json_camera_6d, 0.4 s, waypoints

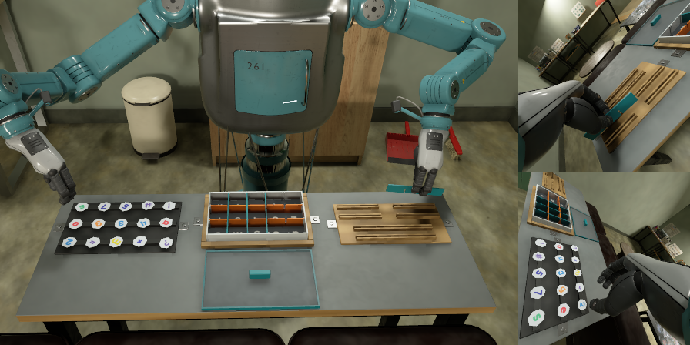R -406 37 932, -1 75 66, 73 46 -51, 33, tips 15 23 125, 24 70 125, 7 70 125. L 366 32 1054, -3 76 65, 12 -64 76, 0, tips 17 -44 122, 22 -56 124, 5 -55 126. Base. Camera 784, 1 -75 -66
{"right": {"position": [-0.406, 0.037, 0.932], "rotation": [0.687, -0.470, 0.553, 0.726, 0.460, -0.511], "gripper": 0.033, "thumb": [0.015, 0.023, 0.125], "index": [0.024, 0.070, 0.125], "middle": [0.007, 0.070, 0.125]}, "left": {"position": [0.366, 0.032, 1.054], "rotation": [-0.993, -0.096, 0.074, 0.119, -0.644, 0.756], "gripper": 0.000, "thumb": [0.017, -0.044, 0.122], "index": [0.022, -0.056, 0.124], "middle": [0.005, -0.055, 0.126]}, "base": [0.000, 0.000, 0.000]}

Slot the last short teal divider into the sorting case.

{"right": {"position": [-0.406, 0.037, 0.932], "rotation": [0.687, -0.470, 0.553, 0.726, 0.460, -0.511], "gripper": 0.033, "thumb": [0.015, 0.023, 0.124], "index": [0.024, 0.070, 0.125], "middle": [0.007, 0.070, 0.125]}, "left": {"position": [0.273, 0.039, 1.043], "rotation": [-0.841, -0.388, 0.378, 0.536, -0.499, 0.681], "gripper": 0.000, "thumb": [0.017, -0.061, 0.114], "index": [0.021, -0.046, 0.120], "middle": [0.005, -0.048, 0.123]}, "base": [0.000, 0.000, 0.000]}
